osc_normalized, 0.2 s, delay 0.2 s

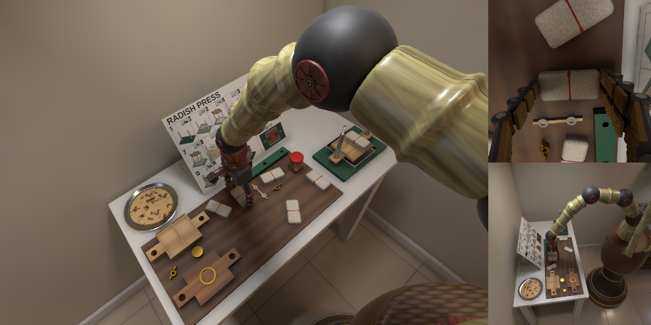R 525 406 31, 0 1 -100, 81 58 0, 82. Camera 47 335 801, 62 6 -78, -1 -100 -8

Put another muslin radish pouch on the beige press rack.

[0.004, -0.011, 0.079, -0.003, 0.004, 0.000, -0.21]
